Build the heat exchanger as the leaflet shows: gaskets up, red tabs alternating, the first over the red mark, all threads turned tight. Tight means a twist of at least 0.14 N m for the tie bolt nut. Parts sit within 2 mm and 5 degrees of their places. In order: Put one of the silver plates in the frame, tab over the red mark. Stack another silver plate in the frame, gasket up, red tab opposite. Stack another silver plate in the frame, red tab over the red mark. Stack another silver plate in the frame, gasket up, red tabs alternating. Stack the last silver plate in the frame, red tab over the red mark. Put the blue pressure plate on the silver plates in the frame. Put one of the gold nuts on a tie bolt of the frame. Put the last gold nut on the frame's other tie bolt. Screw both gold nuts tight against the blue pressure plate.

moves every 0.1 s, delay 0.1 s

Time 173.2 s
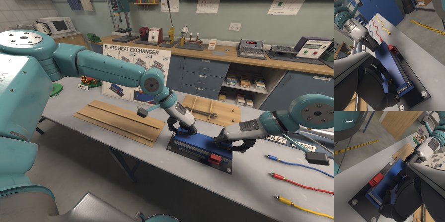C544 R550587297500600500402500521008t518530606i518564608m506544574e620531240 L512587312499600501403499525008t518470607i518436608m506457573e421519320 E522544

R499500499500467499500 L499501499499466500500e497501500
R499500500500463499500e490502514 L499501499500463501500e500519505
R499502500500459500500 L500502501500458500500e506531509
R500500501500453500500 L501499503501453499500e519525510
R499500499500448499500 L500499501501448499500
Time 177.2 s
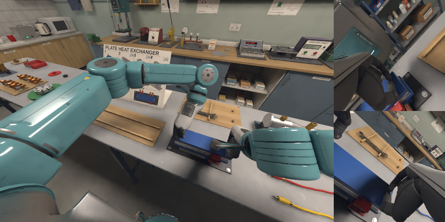C544 R551588296500600501550500586002t518534606i518558608m506545563e609522254 L512588312500600499554501584002t518466606i519443608m506455563e459536324 E522544

L500500501501502500500
hold
Rt500505498i501494497 Lt501495498i501506497
R500501500499499500500t500502499i500498499 L500500501500498500500t500498499i500502499e499496500
R500501500500496500500t500499500i500501500 L500500501500495500500t500501500i500499500
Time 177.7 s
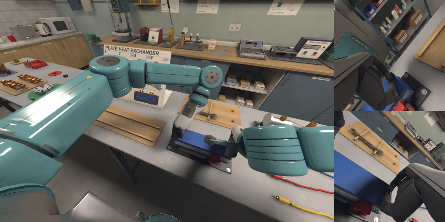C544 R551588296500600500555500584002t518534606i518558608m506545563e607522257 L512588312500600500558500581002t518466606i520443608m506455563e461534324 E522544

R500501501500484500500t500498500 L500501501500483500500t500502500i500498500
R500501501500470500500t500497501i500503500 L501501501500470500500t500503501i500498500
R500500501500458500500t500497501i500503500e528502464 L501500501500458500500t500503500i500497500e468501506
R500500501500451500500t500497501i500503500 L501500500500451500500i499497500
R500499501500450500500t500499500i499503500m500499504 L500500501500450500500e456497503
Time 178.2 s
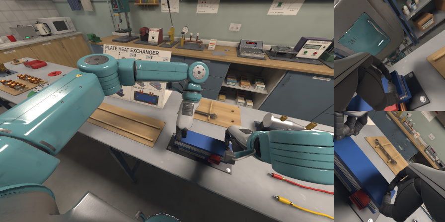C544 R551588296500600500510500600007t518531607i518561608m506545563e614523248 L512588312499600501513500599006t518469606i520440608m506455563e453534325 E522544

R500499501500452500500m500500506e515495470 L500500501500452500500i499497500m500501503
R499500500500456500500m500500506 L500499501500456500500i499498500m500501506
R499500501500460500500m500500506 L499500500500461499500
R500499501500462501500m500500505e500497498 L500500501500463499500m500500506e469492495
R500499501500463500500m500500502 L500500500499463500500m500500506
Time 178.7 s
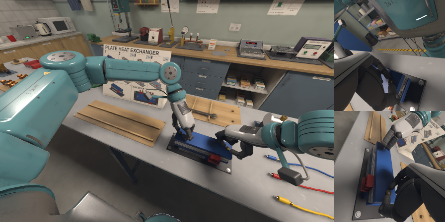C544 R551588297501600499440501580008t518530607i518563608m506544569e621521235 L513588312499600501442499582008t518469606i518436608m506456567e432532325 E522544

R499500501501463500500i500500499m500500502e498509509 L500500500499463500500m500500505
R498501500500463500500m500500502 L499500501500464500500e482478492
R498500499500464500500 L499500501501465500500m500500502
R499500499500465500500 L500500500500465500500e494470492
R499500500500466500500m500500501 L500500500499466500500
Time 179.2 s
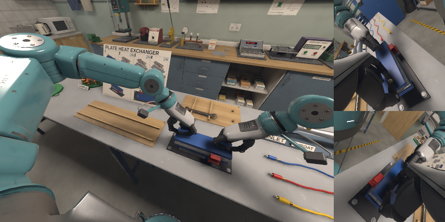C544 R551588297501600500404501527008t518530607i518563608m506544573e620526240 L512588313499600501404499529008t518469606i518436608m506456574e421522321 E522544

R499500499500465500500e493507514 L499500499499466500500e497494497
R499501499500464500500e493504512 L499500499500465500500e495518503
R499500500500463500500 L499500501501462500500e501528507
R499500500499458499500 L500500502501457500500
R500500500500451499500 L500500502500451499500
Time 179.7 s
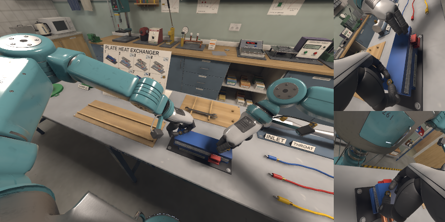C544 R550588297500600500410500457008t518530607i518563608m506544574e613531252 L512588312499600500408499460008t518469606i518436608m506457574e420522321 E522544

R500501499500448499500e466503533 L500499500500447499500
R500500499500448499500 L499499500501447500500
R500500499500464499500 L500499500501463500500
R500500500500485500500 L500500500501484501500
hold
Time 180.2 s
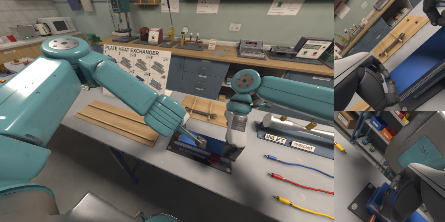C544 R550588296500600500465500406008t518530607i518563608m506544574e598533266 L512588313500600500462500408008t518469606i518436608m506456574e439524325 E522544

R500500500500500499500
hold
Rt500502500i500499500 Lt500499500i500502499
R501501500500501500500t500505500i501495500 Lt500495500i501505499
L500501500500501500500
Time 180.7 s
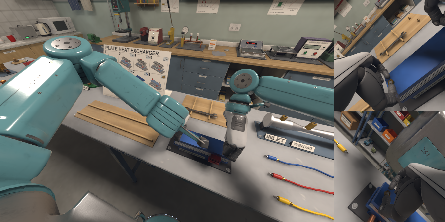C544 R550588296500600500467500405007t518531607i518563608m506544574e597533267 L512588313499600500465500407007t518469606i518437608m506457574e440524325 E522544

R500500500500502500500i501495500 L500501500500502500500i500505500
R500500500500502500500t500497500i500495500e501496499 L500500500500502500500t500503500i500504500
R500500500500505500500i500498500 L500500500499505500500t500502500i499500500
R500500500500510500500t500500499i500498499m500500499 L500501500499510500500t500499499i500502498m500500499
R500500501501521500500t500503498i500498498m500500497 L500501500500520500500t500497499i501503498m500500497
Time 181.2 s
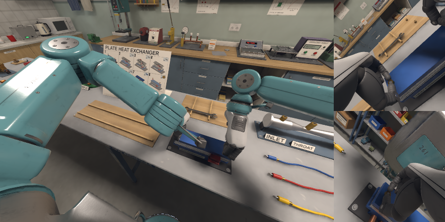C544 R550588296500600500461500408004t518531607i518558608m506544574e598532266 L512588313499600500459500409004t518468606i518441608m506456574e439524325 E522544

R500501501501532500500t500504498i500497498 L501500500500532499500t500495498i501505498e466501496
R500500502500541500500t500504498i501496498m500500497 L501500500499542499500i501505498m500500497
R500500502500547501500i501495498m500500497e529497471 L501500500500548500500t500495498i501506498m500500497
R501500501500547501500t500504499i501494498m500500497 L500501500500547500500t501494497m500500497e473494491
R501500501500544501500t500505498i501494497m500500497 L500501500500543500500t501493497i501507497m500500497
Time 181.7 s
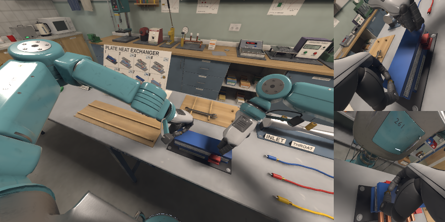C544 R550588297501600501412501452002t518534606i519558608m506544570e609533257 L512588313499600500411499455002t518466606i519442607m507456570e423525322 E522544

R501501501500540500500i501493497m500500497 L500501500499540500500m500500497
R501501501500538500500t500507497i501492496m500500497e517492474 L501501500499538499500m500500497
R501501501500537501500m500500497 L501500500500537499500e506506503
R501501501500537501500m500500497e512485476 L501500500501537499500m500500497
R501501501500536500500 L501501500500538500500
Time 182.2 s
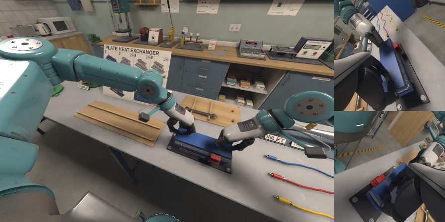C544 R550587297500600500402500521002t518534606i518558608m507544565e619528242 L512587312500600500403500523002t518466606i518442608m507456566e419524321 E522544

R501501501500536500500e501470486 L501501500500538500500
R502501500500536500500m500501499 L501501500500536500500m500499498
R502501500499534500500e498482494 L501501500500534500500
R501501499499532501500e503505497 L500501500500533500500
R501502499499535500500e505522501 L500501500501536500500e516505502
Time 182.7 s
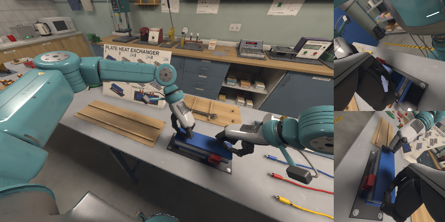C544 R551588297501600500434501575002t518534606i518558608m507545563e620516235 L513588312500600500436501577002t519466606i518442608m507455563e429532324 E522544

R501502499500542500500 L500501500501542500500
R502502499500548500500 L500501500500548501500e547503502
R502501499500551500500 L500501500500551501500
R502501499500552500500 L500501500501552500500
R501501499500552500500 L500501500501552500500e543499494
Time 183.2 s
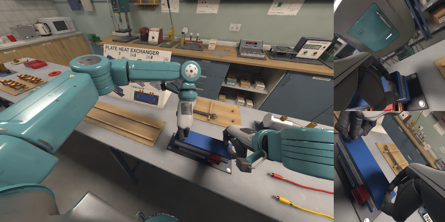C544 R551588297500600500508500600002t518534606i518558608m507545563e617522243 L513588312500600499511501599002t519466606i518442608m507455563e448535326 E522544

R501501499500545500500 L500501500501544501500e534492493
R501501499500525499500 L500501500501525501500
R501501500500508499500
R501501500500501500500
hold
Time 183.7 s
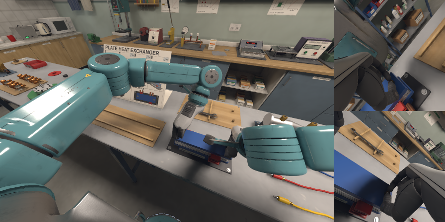C544 R551588296501600500555500583002t517534606i518558608m507545563e606522257 L512588312500600500558500582002t519466606i518442608m507455563e461533323 E522544

Rt501504498i501495497 Lt500496498i501504498
R501501500500498500500t500501500i500499500 L501501500500499500500t500499500i500501500
R501501500500492500500t500499500i500501500 L501501501500492500500t500501500i500499500
R501501500500479500500t500498500i500502500 L501501501500479500500t500502500i500498500e487499503
R500501501499466500500t500497501i500503500 L501501501500466500500t500503500i500497500
R499500501499454500500t500496501i500503500e530502461 L501500501500456500500t500504500i500497500
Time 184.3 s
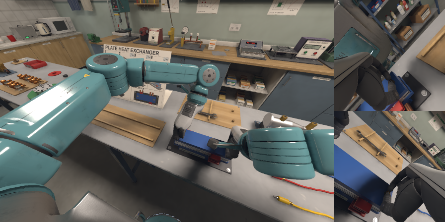C544 R552588296500600500543500590003t518533606i518558608m507545563e609522254 L512588312500600500546500589003t519467606i518441608m507455563e459533324 E522544

R499500501500448500500t500497500i500503500 L500500501500451500500t500502500
R499500501500450500500t500499500i499503500m500499504e521499464 L500499501500452500500i499498500m500500501e456495502
R499500501500453501500t500501499m500499507e511493475 L500500500500455500500m500501505
R500499501500457501500t500501500m500498508 L500500501500459500500t499500500m500502507
R500499501501461501500i500500499m500500506 L499500501500463500500i500499500m500501509
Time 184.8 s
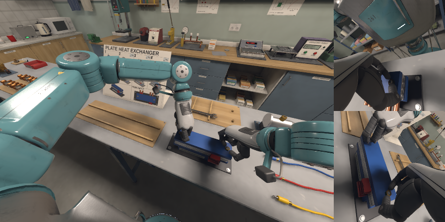C544 R551589297501600499468501595009t518530607i518563609m507544565e621522237 L513588312500600501473499596008t519470606i518438608m507455563e439532326 E522544

R500500501500464500500m500500504 L500500500499465500500
R500500502500463500500e501517506 L500500501499464500500m500499504
R498500501500460500500m500500502e501534511 L499500501500462500500e475482493
R498500499500458501500e497537516 L499500501500461500500m500500502e481471491
R499499499500461501500 L500499500500463499500
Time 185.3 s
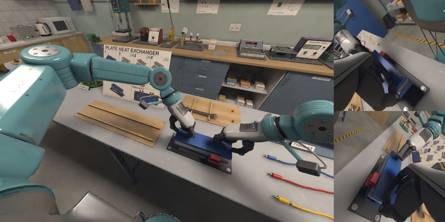C544 R551588297501600500414501552008t518530606i518563608m507543573e622528238 L513588313499600500418499557008t518469606i518437608m507457573e424527323 E522544

R499500499500464500500 L500499500500466499500
R499501499500466500500 L499500500500468500500e498480494
R499500500500466500500 L499501499500468501500e498498499
R499500500501465500500e490505515 L500501499500466500500e497516504
R499501500500463499500 L500500501500463500500e500525507
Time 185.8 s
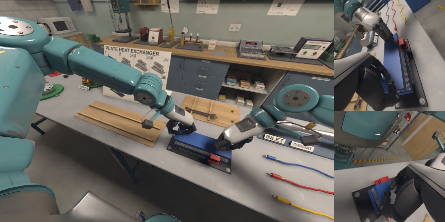C544 R550588297500600500402500481008t518530607i518563608m507543574e616537249 L512589313499600500400499492008t518469606i518437608m507457574e421516320 E522544

R500500500500458499500 L500498502500458499500
R499500499500451499500e469496531 L499499501500452500500
R500501499500460500500 L500500501501461499500
R500500500500480499500 L501499501501480499500
hold
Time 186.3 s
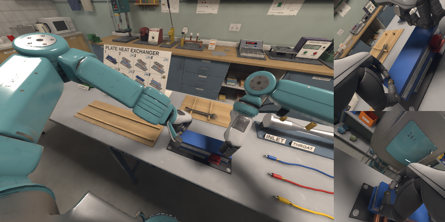C544 R550588296499600500441500419008t518530607i518563608m507543574e603537263 L512588313500600500431500428008t518469606i518437608m507457574e428522323 E522544

hold
Rt500501500 Li500501500
Rt500505500i501495500 L500501500t500495500i501505500
R500500500500501500500 L500501499500501500500
R500500500500502500500 L500500499500502500500i501505500
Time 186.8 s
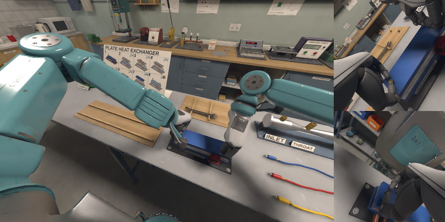C544 R550588296500600500445500417004t518533607i518561608m507543574e602537263 L512588313500600500434500425005t518468606i518439608m507457574e430522323 E522544

R500500500500503500500t500498500i500495500 L500500500500503500500t500502500i500505500
R500500500500506500500i500499500e504497497 L500500500500506500500t500501499i500502499
R500500500500511500500t500501498i500498498 L500501500500511501500t500498497i500504497m500500497
R501500501500523500500t501503498i501497498m500500497 L500501500499523501500t500498499i500502498
R501500501500534501500t501505498i501495498e522499479 L500500500499533500500t501497499i501504498m500500497e476499493
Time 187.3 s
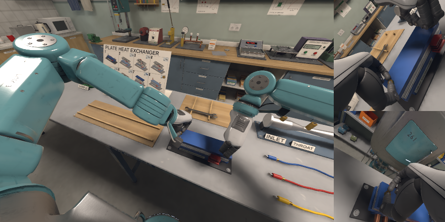C544 R550588296501600500434500425003t518533606i518558608m507543574e604536262 L512588313499600500425499434003t518467606i518442608m507457573e428523323 E522544

R501500501500539501500i501494497m500500497 L500500500500538499500t501497499i501505498m500500497e480491492
R501501501500540500500t500505498i501493497m500500497 L501501499500539500500t500496499i501506498m500500497
R501501501500540500500t500506497i501493496m500500497 L501501499500538500500t500495498i501506497m500500497
R501501500500539500500t500507497i502492496m500500497 L501500500500537499500i501507497m500500497
R502501500500538500500m500500497e517491473 L501500500500536499500t501494497m500500497e500518504
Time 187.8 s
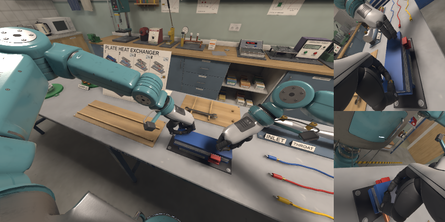C544 R550588297501600500401501485002t518534606i518558608m507543569e615535249 L512588312499600500400499496002t517466606i518442608m507457568e419520320 E522544

R501501500500538500500m500500497 L501500500500538499500t501493496i501508496m500500497
R501501500500540501500e511482476 L500501499500540500500
R502501499500542501500m500500497 L500501499500541500500i501507497m500499498
R501501499500541500500e503477486 L500501499500540500500
R501501499500538500500e502487491 L500501499500538500500
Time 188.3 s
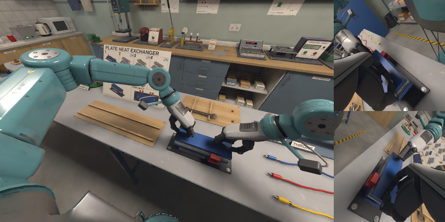C544 R551588297500600500416500554002t518534606i520558608m507544565e622527237 L513588312500600500421500561002t517466606i518443608m507456565e424530323 E522544

R501501499500537500500m500501499e502500496 L500501499500537500500m500499498
R501502498500540500500 L500501500501539500500
R501502499500542500500 L500501500501540500500
R500501499500546500500 L500501500500543500500e539502500
R500501499500550500500 L500501500500548500500
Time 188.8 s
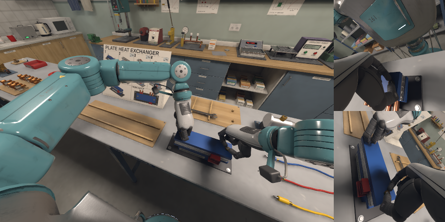C544 R551588297500600499473501596002t518534606i520558608m507544563e621525237 L513588312500600500480500598003t517466606i518443608m507455563e440535326 E522544

R500501499501553500500e472497543 L500501500501551500500
R500501499500554499500 L500501500501552499500e540496494
R500501499500543499500 L500500500501541500500e530492494
R500501500500522499500 L500500500501521500500
hold
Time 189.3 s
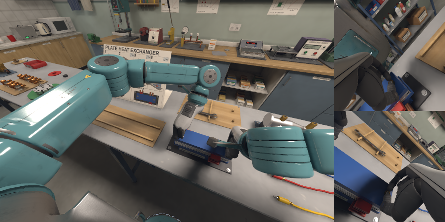C544 R552588296499600500554500584002t518534606i520558608m507544563e608524256 L512588312500600500557501582003t518466606i518443608m507455563e460534324 E522544

hold
R500501500500498499500t500505498i500494497 L500501501500498500500t501494497i501505498
R500501501500495499500t500502499i500498499 L500501501500495500500t500498499i500502499
R500501501500484500500t500499500i500501500 L501501501500483500500t500501500i500499500e490498502
R500501501500470500500t500498500 L501501501500470500500t500502500
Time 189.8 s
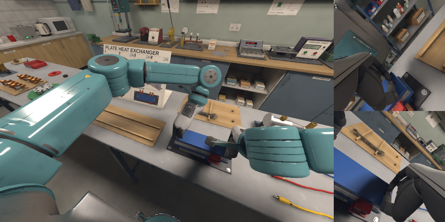C544 R551588296500600500550500586002t518534606i519558608m507544563e608524257 L512588312500600500554500584003t517466607i518443608m507455563e461534324 E522544

R500501501499458500500t500497501i500503500 L501501501500460500500t500503500i499498500
R500501501499452500500t500497500i500503500e528502459 L501500501500454500500t500503500i499498500e463500505
R500500501500450500500i500503500 L500499501500453500500i499497500
R499499500500450500500i500503500m500500502e515494470 L500499501500454500500i499497500
R499500501500454501500i499502500m500499506 L500501501500458500500m500501503e462496499
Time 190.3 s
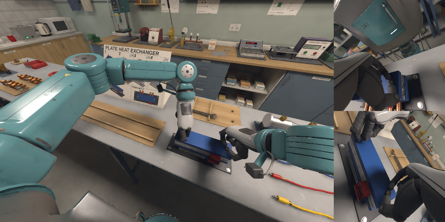C544 R551589297501600499473501596007t518530606i519562608m507544563e620525240 L513588312500600501480499598008t517470606i518439608m507455563e445534326 E522544

R500499502500459501500m500500506 L500500501499462500500i500498500m500502507
R500499501501462501500m500500506 L500500500499465500500m500502508
R500499501501462500500m500500506e498502506 L499500500500466500500t500499500m500501507e471489494
R499500501500462500500 L499500500500466500500m499500505
R498500500500462500500 L500500501500465500500
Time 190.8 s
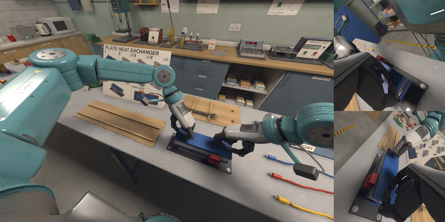C544 R551588297501600500416500554008t518530606i518563608m507544572e622524236 L513588312499600500423499564008t517470606i518437608m507457571e428530324 E522544

R499501499500461500500 L500500501500464500500m500499502e483477492
R499500499500459500500 L500500500500463500500
R499500499500460500500e485510526 L499499500500464499500e496467490
R499500499500463500500 L499500500499466500500e498483495
R499500500500465500500 L499500499499468500500e497505501
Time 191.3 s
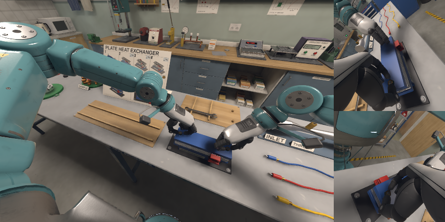C544 R550588297500600500401500487008t518530606i518563608m507544574e617532246 L512588313500600500400500505008t517469606i518436608m507456574e421518320 E522544

R499501500500460500500e478504528 L500500501500476500500
R499500500500453499500
R500500499501449499500
R500501498500449499500e467500529 Le498506501
R500501499500463500500
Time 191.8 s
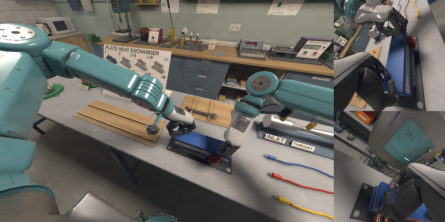C544 R550588296500600500441500419008t518530606i518563608m507544574e604534261 L512588313499600500402499479008t517469606i518436608m507456574e420518320 E522544

R500500500500483499500
hold
hold
R500500500500501500500t500501501i500498500 Lt500499500i500502500
R500500500t500505501i500494500 L500500500500501500500t500495500i500505500
R500500500500502500500 Li500505500
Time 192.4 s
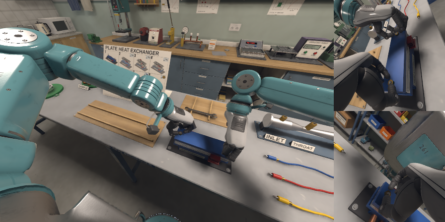C544 R550588296500600500462500407008t518530606i518563608m507544574e598534266 L512588313499600500402499479007t517469606i518437608m507456574e420520320 E522544

R500500500500503500500i501494500 L500500500500502500500i501506500
R500500500500506500500t500498500 L500500500500506499500t501502500i501506500
R500501500500511500500t500500498i501497498 L500501500500511500500i500501499
R500501501500521500500t500502497i500497497m500500498e513499490 L500501500500521500500t500499498i500503497
R501500501500529500500t500504498i500495497m500500497 L500501499500530500500t500497498i501504497m500500497
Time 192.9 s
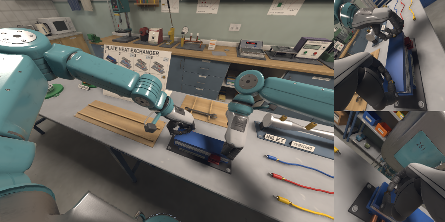C544 R550588296500600500453500411003t518533607i519557609m507544574e600534265 L512588313500600500401500488003t518467607i518442609m507456574e419520320 E522544

R501500502500535500500t501505498 L501500500500536500500t500495498i501505497e503526506
R500500501500539501500i501493497m500500497 L501500499500541500500i501506498m500500497e507543509
R501500501500542500500t500505498m500500497 L500501499499545500500t500495497m500500497e516542509
R501501501500545500500i501493496m500500497 L500501499500550500500t500494497i501507497m500500497
R501501501501548500500t500506497i501492495m500500497e524492467 L500501499500554500500t500493497m500500497
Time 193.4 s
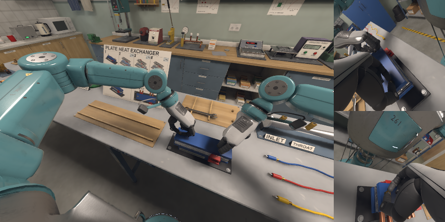C544 R550588297501600500410500457002t518534606i518558609m507544570e611533254 L513588312499600500414500551002t518467606i518443608m507456570e423534323 E522544

R502501501501550500500i502492495m500500497 L500501499500556500500
R502501501500549501500m500500497e516483469 L500501499500554500500m500500497e549504504
R501500501500545501500e509475476 L500501499500549500500
R501500500500540501500m500500497 L500501500501544500500e540494498
R501500500500537501500 L500501500501541500500t501493496m500500497
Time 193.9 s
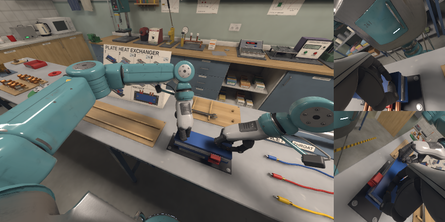C544 R551588297501600500409501541002t518534606i519558608m507544565e621525238 L512588312500600499492501600002t518467607i518443608m507456566e445538326 E522544

R501501499500535500500e501491494 L500501500501539500500e531495495
R501501499500534500500m500501499e504509499 L500501500501538500500e529489494
R501501499500537500500 L500501500501529500500e522485495
R501501499500542500500 L501501500501515500500
R501501499500546500500
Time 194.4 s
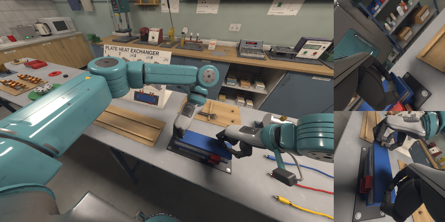C544 R551588297500600500452500587002t518534606i519558608m507545563e621522236 L512588312500600499555501583002t519467607i518443608m507456563e460535324 E522544

R501501499500549501500
R501501499500550500500e475500540
R501501499500551500500
R501500499500544499500e468499538
R501500499500525499500
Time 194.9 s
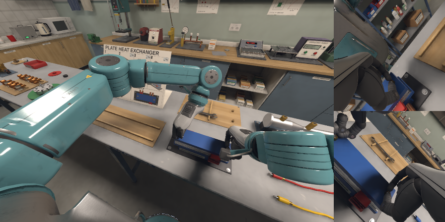C544 R551588296499600500535500594002t518534606i519558608m507545563e611522252 L512588312500600498558501581002t519467607i518443608m507456563e461534323 E522544

hold
hold
L500500500500500500500
hold
hold
hold
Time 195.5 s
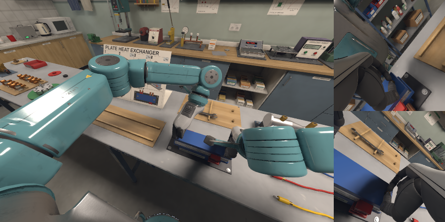C544 R551588296500600500555500584002t518534606i519558608m507545563e607522257 L512588311500600499558501581002t519467607i518443608m507456563e461534323 E522544

Rt501505498 Lt499493496m500499499
R501500500500499500500t500503499i500496498 L501501500501498500500t500497498i501503498m500499500
R501500500500496500500t500499500i500501500 L501501501501495500500t500501500i500500501m500501500
R500501501500484500500 L501501501501483500500i500499500m500501501
R500501501499470500500t500498500i500502500 L501501501501470501500t500502500i499498500
R500500501499459500500t500497500i500503500e528501465 L501501501500460500500t500503500i499497499e469500505
